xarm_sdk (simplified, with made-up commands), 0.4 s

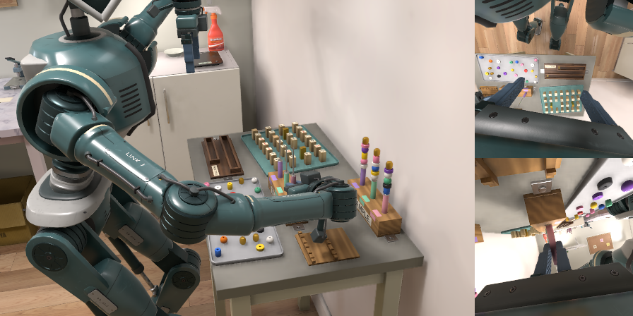R 486 -92 890, -36 87 -35, -92 -38 0, 11. L 245 153 1125, 0 0 -100, 0 100 0, 110. Base. Camera 423 -1051 1478, -6 88 -47, 100 4 -6
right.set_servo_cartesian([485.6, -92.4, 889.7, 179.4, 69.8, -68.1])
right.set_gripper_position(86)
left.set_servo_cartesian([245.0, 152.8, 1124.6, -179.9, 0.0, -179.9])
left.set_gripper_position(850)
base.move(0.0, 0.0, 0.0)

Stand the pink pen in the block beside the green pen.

right.set_servo_cartesian([485.9, -92.6, 863.1, 179.3, 69.7, -68.2])
right.set_gripper_position(47)
left.set_servo_cartesian([245.0, 152.7, 1124.7, -179.9, 0.0, -179.9])
base.move(-0.1, -0.1, 0.0)
